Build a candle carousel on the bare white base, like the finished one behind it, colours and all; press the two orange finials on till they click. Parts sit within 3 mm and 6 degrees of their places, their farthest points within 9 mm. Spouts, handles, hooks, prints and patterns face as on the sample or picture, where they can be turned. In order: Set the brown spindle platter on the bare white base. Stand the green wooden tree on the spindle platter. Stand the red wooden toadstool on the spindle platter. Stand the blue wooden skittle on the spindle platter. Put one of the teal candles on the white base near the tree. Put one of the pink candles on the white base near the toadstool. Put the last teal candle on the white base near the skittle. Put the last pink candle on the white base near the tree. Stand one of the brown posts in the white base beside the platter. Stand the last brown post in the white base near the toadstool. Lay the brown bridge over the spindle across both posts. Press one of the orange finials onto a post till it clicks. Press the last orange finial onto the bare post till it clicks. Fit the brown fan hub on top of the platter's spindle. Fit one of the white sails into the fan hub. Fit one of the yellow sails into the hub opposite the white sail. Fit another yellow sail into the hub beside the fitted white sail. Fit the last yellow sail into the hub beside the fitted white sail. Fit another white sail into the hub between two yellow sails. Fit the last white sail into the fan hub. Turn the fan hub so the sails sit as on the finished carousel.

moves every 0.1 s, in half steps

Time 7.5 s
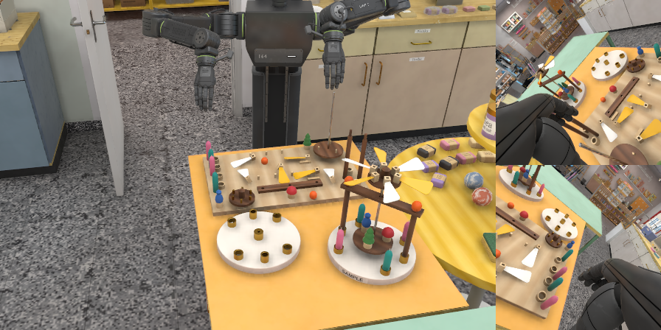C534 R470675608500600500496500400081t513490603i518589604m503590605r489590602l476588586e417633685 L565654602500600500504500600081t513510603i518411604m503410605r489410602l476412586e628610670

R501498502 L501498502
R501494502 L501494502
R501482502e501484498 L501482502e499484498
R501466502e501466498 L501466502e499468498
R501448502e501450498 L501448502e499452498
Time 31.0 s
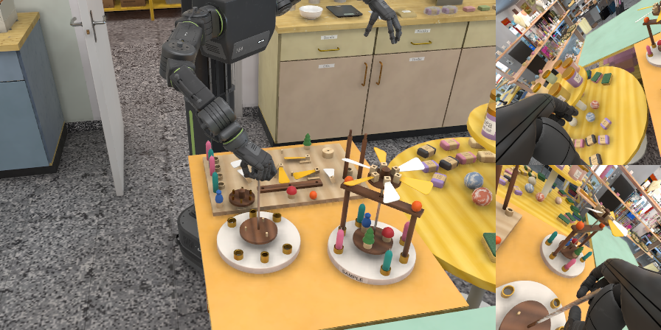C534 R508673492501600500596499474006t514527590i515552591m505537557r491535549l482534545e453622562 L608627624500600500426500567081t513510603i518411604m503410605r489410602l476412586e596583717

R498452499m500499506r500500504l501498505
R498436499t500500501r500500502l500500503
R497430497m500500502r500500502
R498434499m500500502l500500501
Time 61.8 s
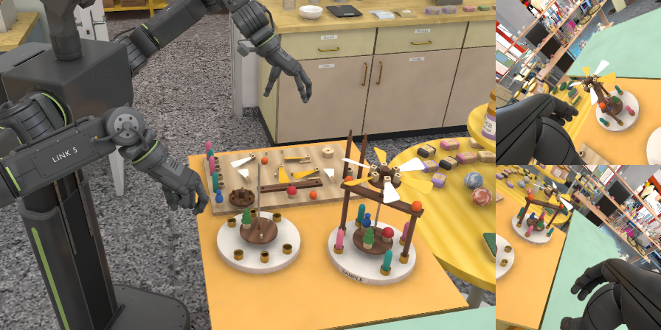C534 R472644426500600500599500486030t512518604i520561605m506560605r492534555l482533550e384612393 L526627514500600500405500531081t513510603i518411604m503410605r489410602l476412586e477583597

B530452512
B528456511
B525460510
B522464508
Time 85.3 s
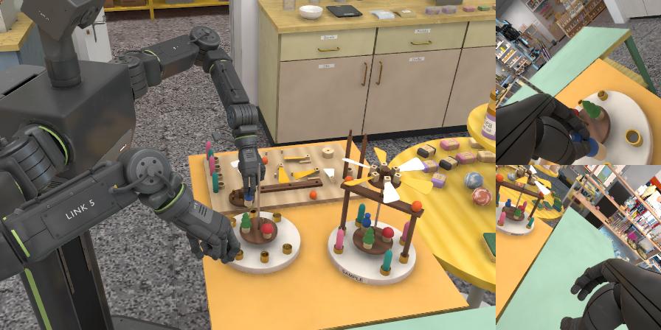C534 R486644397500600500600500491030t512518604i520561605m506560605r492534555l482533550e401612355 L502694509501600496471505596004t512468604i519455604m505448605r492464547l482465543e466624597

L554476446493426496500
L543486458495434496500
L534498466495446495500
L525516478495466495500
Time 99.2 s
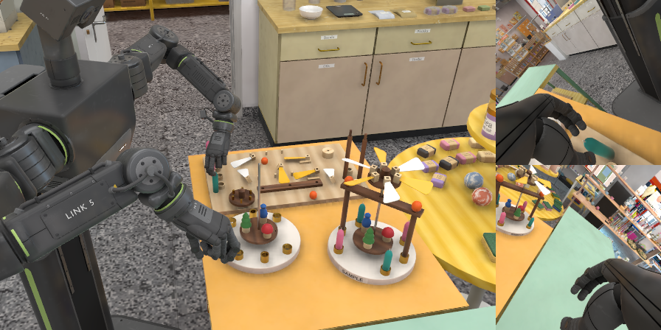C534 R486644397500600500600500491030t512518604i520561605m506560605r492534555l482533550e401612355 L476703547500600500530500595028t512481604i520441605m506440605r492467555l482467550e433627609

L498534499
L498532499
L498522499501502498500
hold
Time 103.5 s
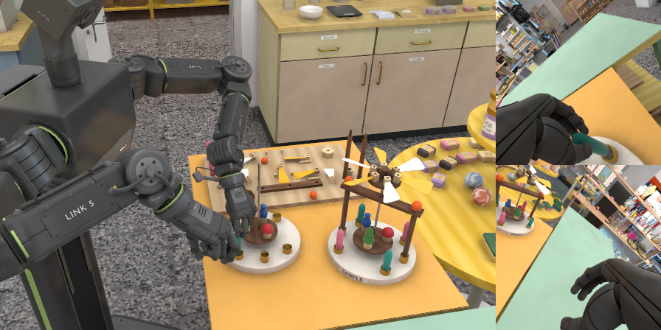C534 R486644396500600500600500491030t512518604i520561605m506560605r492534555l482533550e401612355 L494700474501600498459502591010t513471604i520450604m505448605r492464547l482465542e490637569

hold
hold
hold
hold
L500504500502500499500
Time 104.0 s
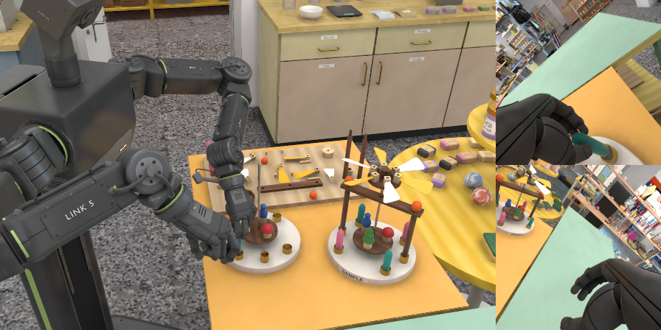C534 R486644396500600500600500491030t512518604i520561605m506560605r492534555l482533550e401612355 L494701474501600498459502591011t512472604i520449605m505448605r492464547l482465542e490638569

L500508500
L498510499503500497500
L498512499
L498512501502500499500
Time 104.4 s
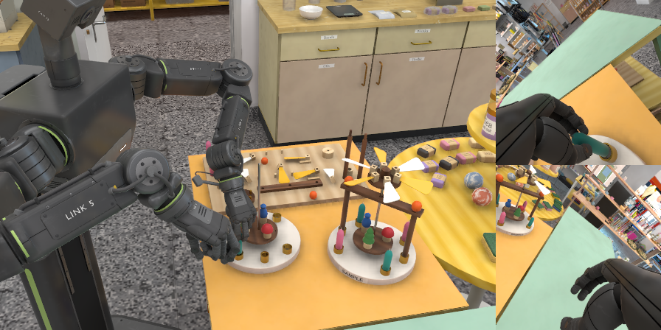C534 R486644396500600500600500491030t512518604i520561605m506560605r492534555l482533550e401612355 L494703473503600500459501591011t512472604i520449605m505448605r492464547l482465542e490638568

L498512501
L498512501
L499512502e504498495
L499514502t501489497m500507497e502504494
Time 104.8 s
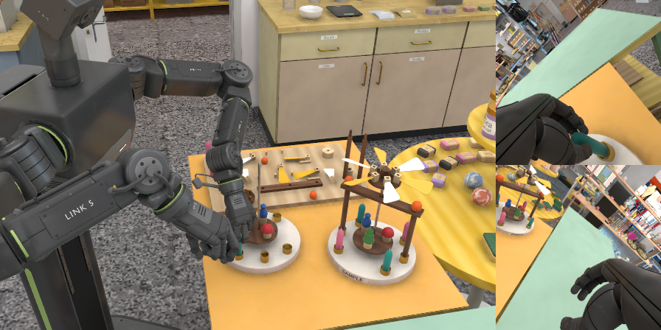C534 R486644397500600500600500491030t512518604i520561605m506560605r492534555l482533550e401612355 L494704473503600500459501591010t512472604i519449605m505448605r492464547l482465542e490639567

L499516502t502487495i499506498m500508496e501504496
L499518502t502486495
L499520502t502485495i499506498
L499522504
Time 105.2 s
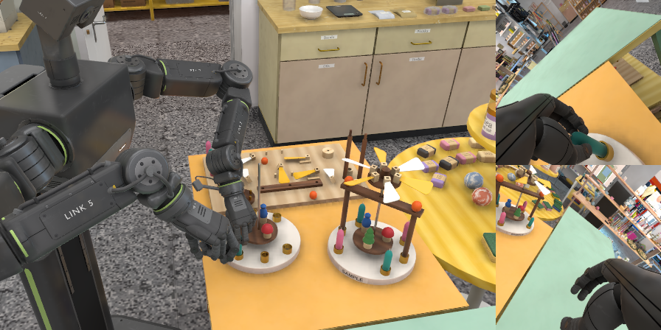C534 R485644397500600500600500491030t512518604i520561605m506560605r492534555l482533550e401612355 L494706473503600500459501591010t513471604i519450604m505448604r492464547l482465542e490640566

L499522504
hold
hold
L499512502
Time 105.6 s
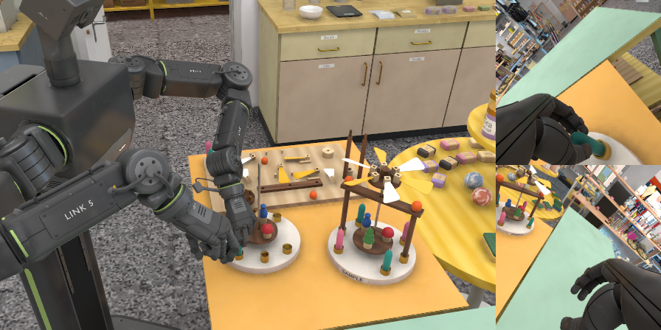C534 R486644397500600500600500491030t512518604i520561605m506560605r492534555l482533550e401612355 L494707473503600500459501591010t513471604i519450604m505448604r492464547l482465542e490640566

hold
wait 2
L499504504t501492498i500503499m500504499
L499500504t501500500i500501500m500501500
Lt500501500i500499500m500499500
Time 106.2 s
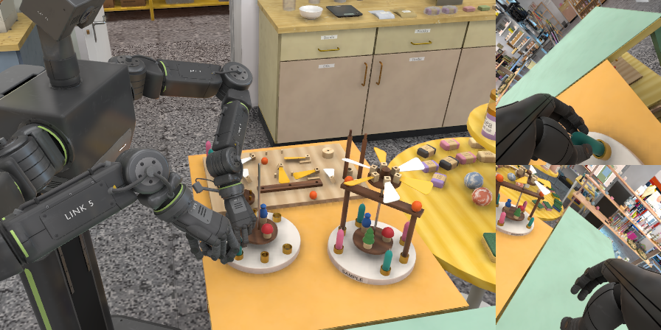C534 R486644396500600500600500491030t512518604i520561605m506560605r492534555l482533550e401612355 L494707473503600500459501591011t513472604i520449605m506448605r492464547l482465542e490641566

L499500502t500502500i500498500m500498500
Lt499502500i500497500m500498500
Lt500502500i500497500m500497500
Lt500506500i500494500m500495500r500502502l500501502
Lt500506500r500503503l500502504
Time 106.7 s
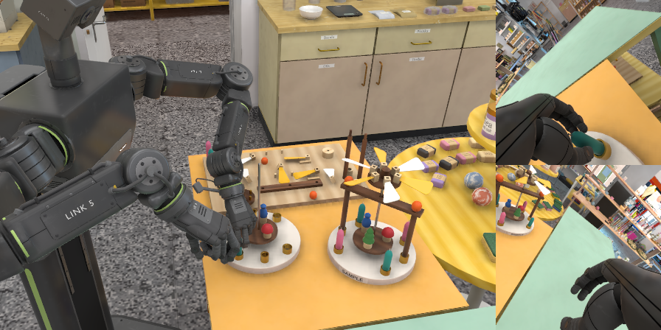C534 R486644397500600500600500491030t512518604i520561605m506560605r492534555l482533550e401612355 L494707474503600501459501591019t513476604i520445605m506444605r492464547l482465543e490641566

Lr500501505l500501503
Lr500500503l501501505
L498488501i500499501r500500502
L498470501m500499501r500500502
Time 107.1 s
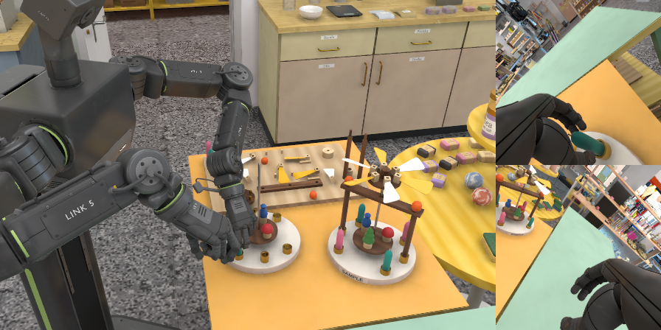C534 R486644397500600500600500491030t512518604i520561605m506560605r492534555l482533550e401612355 L494707473503600501459501591026t512480604i520441605m506441605r492466552l482467548e490640566

L497456510500502500500
L494448523500506500500r500500502l500500501
L488456553500516500500r500500502l500500501
L479470585500526500500
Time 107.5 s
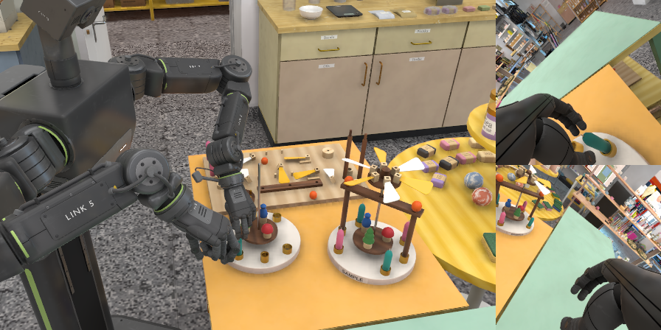C534 R486644396500600500600500491030t512518604i520561605m506560605r492534555l482533550e401612355 L494700477503600501462500593027t512480604i520441606m506440606r492466554l482467550e489636571

L473484615499536502500
L468492630499540502500r500500501e418444610
L466494638499542502500
L466496638499540502500
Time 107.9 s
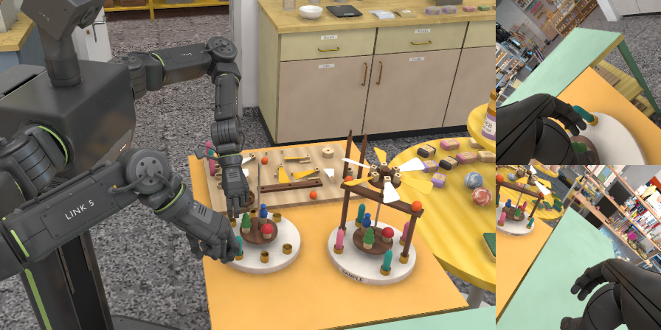C534 R486644397500600500600500491030t512518604i520561605m506560605r492534555l482533550e401612355 L489698496503600500482500598027t512480604i520441606m506440606r492466555l482467550e477627588

L466496638499538502500
L466496638499538502500
L464496637499540502500
L464496637501542502500
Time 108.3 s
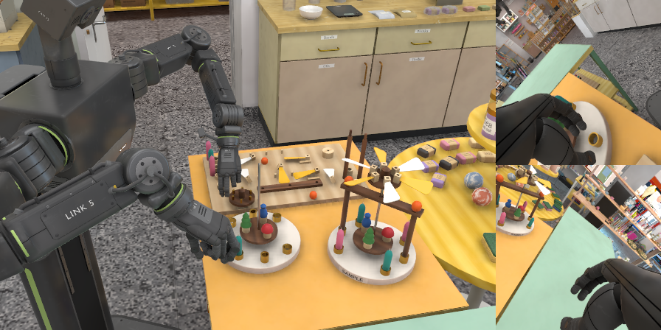C534 R486644397500600500600500491030t512518604i520561605m506560605r492534555l482533550e401612355 L485697518502600500503500600027t512480604i520441606m506440606r492466555l482467550e456625603

L464494637499542504500
L464494639499540504500
L464494639499540504500e390514522
L463496641501542502500e407510514
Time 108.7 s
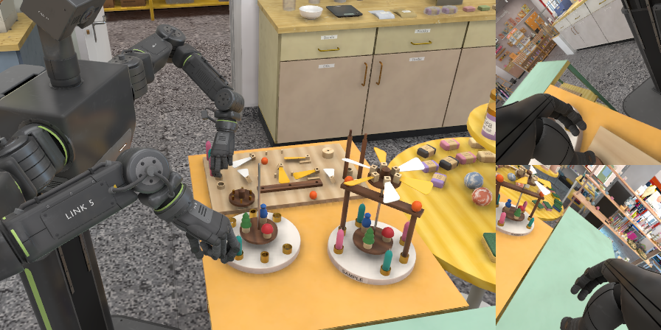C534 R486644397500600500600500491030t512518604i520561605m506560605r492534555l482533550e401612355 L479697540501600499525501597027t512480604i520441606m506440606r492466555l482467550e436626609

L464496639501542502500e425500509
L464498637503542503500e448476507
L469504620503538503500e472466505
L477514593503530503500e493468502
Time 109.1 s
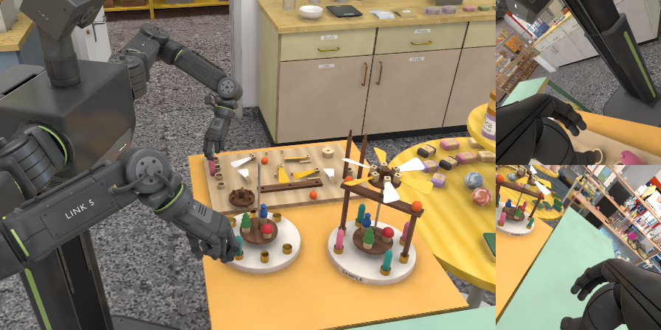C534 R486644397500600500600500491030t512518604i520561605m506560605r492534555l482533550e401612355 L474696562501600499546501589027t512480604i520441606m506440606r492466555l482467550e426625610

L483518562502520501500e504480501
L491514533502512501500e506488502
Le506496502
L496502505
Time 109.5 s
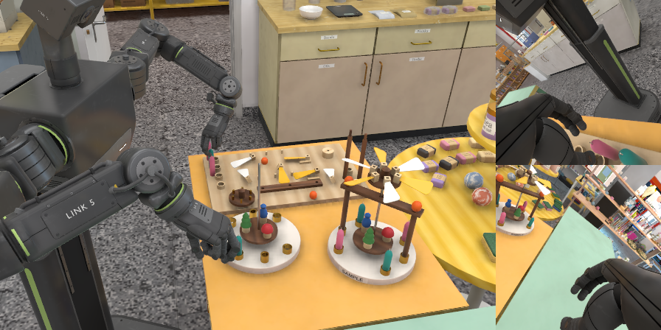C534 R486644397500600500600500491030t512518604i520561605m506560605r492534555l482533550e402612355 L473699569500600499554501584027t512480604i520441606m506440606r492466555l482467550e426622610

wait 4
L498500499
hold
hold
L497512497
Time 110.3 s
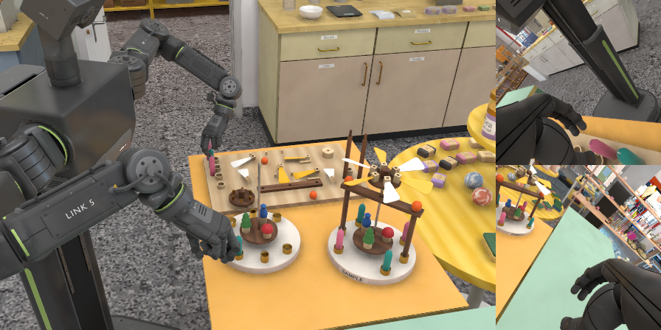C534 R486644397500600500600500491030t512518604i520561605m506560605r492534555l482533550e402612355 L472699570500600500554500584027t512480604i520441606m506440606r492466555l482467550e426622610

L495524496
L495534496
L496536499
L496534499
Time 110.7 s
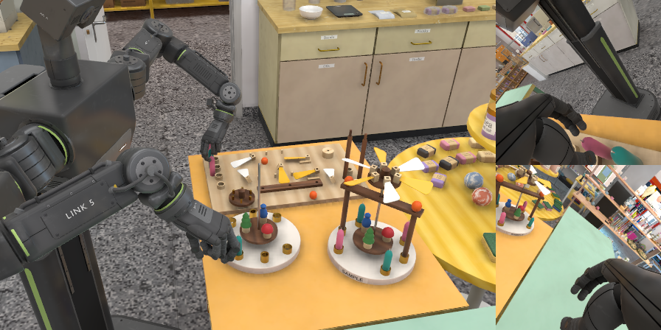C534 R486644397500600500600500491030t512518604i520561605m506560605r492534555l482533550e402612355 L472704569500600500554500584027t512480604i520441606m506440606r492466555l482467550e428622610

L498530499
L498522499
hold
hold
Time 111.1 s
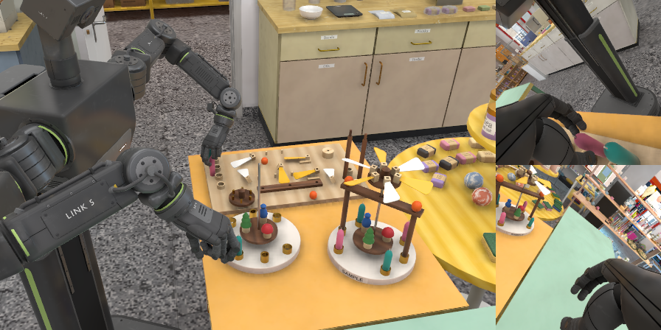C534 R486644397500600500600500491030t512518604i520561605m506560605r492534555l482533550e401612355 L472708569500600500554500584027t512480604i520441606m506440606r492466555l482467550e431623610

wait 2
Lt500498501i500504500m500504500
L498500499t500493501i500509500m500509500
L498502499t500489500i500506499m500511499
Lt500494500i500507500m500506500
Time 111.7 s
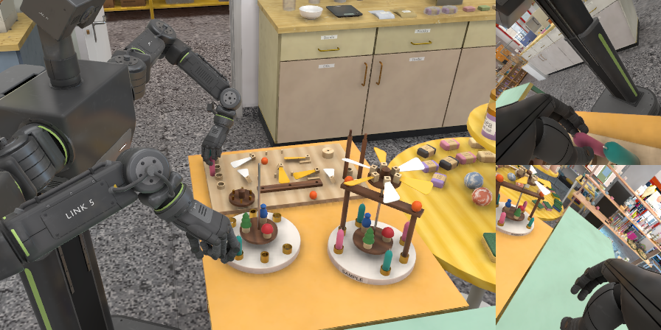C534 R486644397500600500600500491030t512518604i520561605m506560605r492534555l482533550e401612355 L472708569500600500554500584013t513474605i520448605m506448606r492466555l482467550e431623610

L498502499t500496500i500503500
L498502499t501493498i499504499m499503498r500500499
Lt501486495i499506498m499507497r500500497l500500498
L498502501t502481493i499508497m499508496
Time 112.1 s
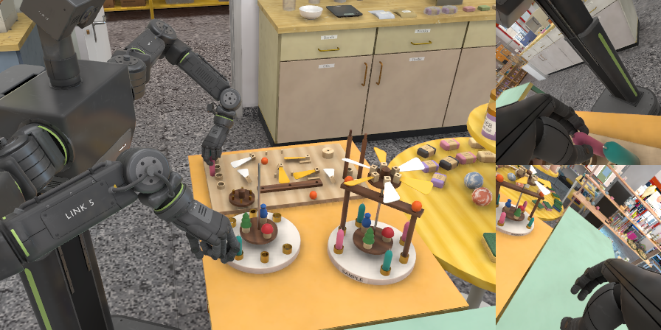C534 R486644397500600500600500491030t512518604i520561605m506560605r492534555l482533550e402612355 L472708569500600500554500584010t513473605i520450605m505449605r492466554l482467549e431623610

Lt501488496i499505498m500505498l501500498
Lr500500498l501499498
Lt501488495i498506497m500506497r500500498
Lt501486495i499507498m500507497r500500498l500500498
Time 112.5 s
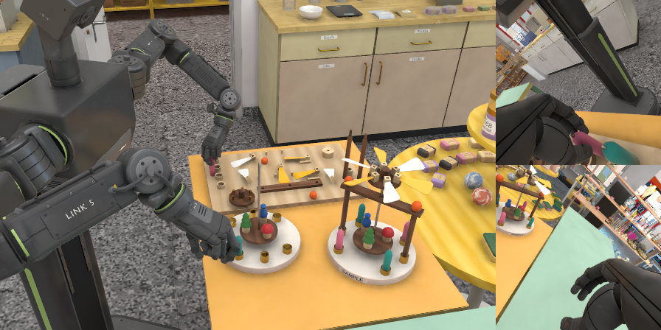C534 R486644397500600500600500491030t512518604i520561605m506560605r492534555l482533550e402612355 L472709569500600500554500584010t513472604i519450605m505449605r492466551l483466547e431623610

L498490499r500500498l500500498
L498470499t501489497i499505499m500505498r500500498
L510456492500498500500i499505498r500500498l500500498
L529450479r500499498
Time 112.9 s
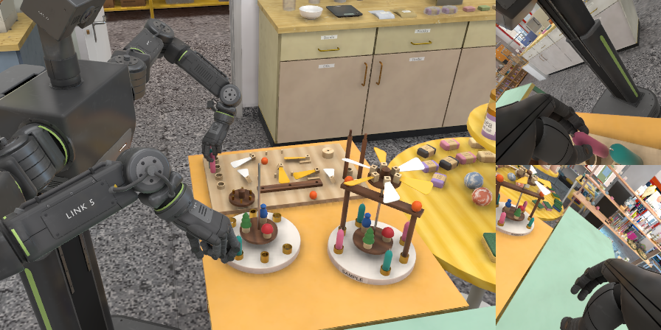C534 R486644397500600500600500491030t512518604i520561605m506560605r492534555l482533550e402612355 L473704569500600500554500584010t513473604i520450605m505449605r492466549l482467544e430622610

L554454461500496500500l500499498
L582462444500494500500
L601470426500492500500
L607476411500492500500r499499499
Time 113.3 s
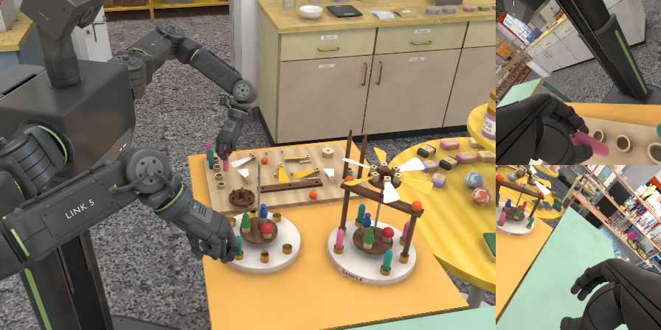C534 R486644397500600500600500491030t512518604i520561605m506560605r492534555l482533550e402612355 L486698560499600500551500586010t513473604i520450605m505449605r492465548l482466543e439623608

L603480397498492499500t501487495i499506498m500506497l500499500
L593486387498492499500t501485495i499507498m500507497
L585490380498492499500t501484494i498508497m500508497r500499499
L579494377498492499500e612510439
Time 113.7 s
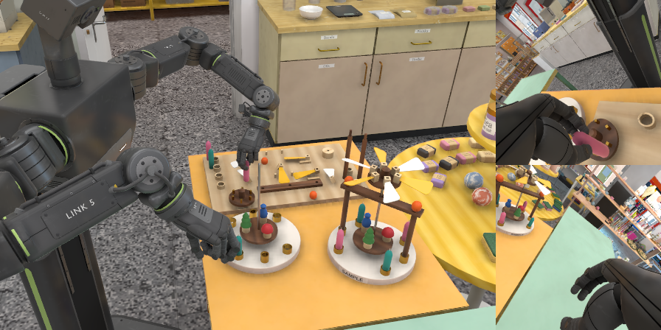C534 R486644397500600500600500491030t512518604i520561605m506560605r492534555l482533550e401612355 L501696542499600500547501588010t512472604i520450605m506449605r491464547l482465543e457626602

L576496374498492499500e608506432
L577498372499492498500m499508496
L575498371499492498500
L571498370499492498500
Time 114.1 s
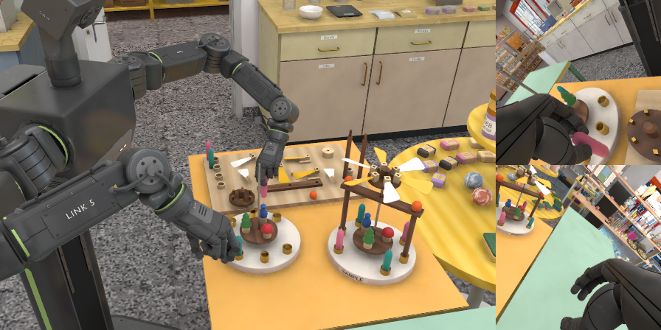C534 R486644397500600500600500491030t512518604i520561605m506560605r492534555l482533550e401612355 L514696521499600499544501590010t512472604i519450605m505449605r491464547l482465543e474627590

L565496368498492499500
L558496364498492499500e580510397
L547494359498492499500e573506393
L535494356499492498500e565504391
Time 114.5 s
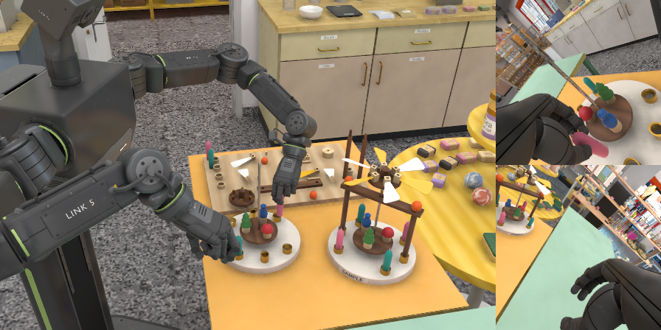C534 R486644397500600500600500491030t512518604i520561605m506560605r492534555l482533550e401612355 L523696500498600499540502592010t512472604i519450605m505449605r491464547l482465543e488629574

L523498363499492498500e553504398
L516504382499492498500
L508518411
L503532443
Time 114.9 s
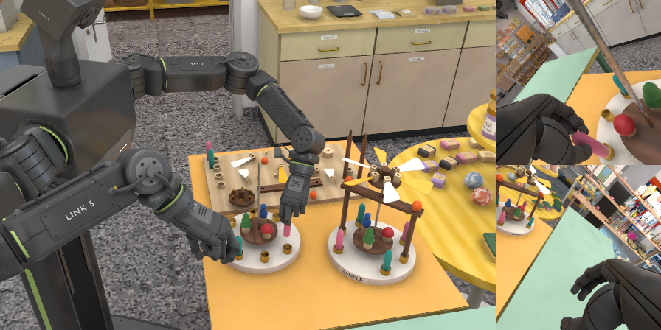C534 R486644396500600500600500491030t512518604i520561605m506560605r492534555l482533550e401612355 L526697481498600499537502593010t512472604i519450605m505449605r491464547l482465543e495630560

L500534471
hold
Lt502490497i500505498m500505498
hold
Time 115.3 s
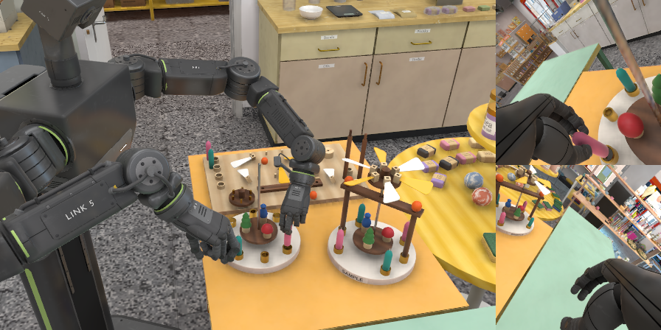C534 R486644397500600500600500491030t512518604i520561605m506560605r492534555l482533550e401612355 L526701478499600498536502593010t512472604i520450605m505449605r491464547l482465543e496632556

hold
L499500502
L499504502499498498500
L499508504
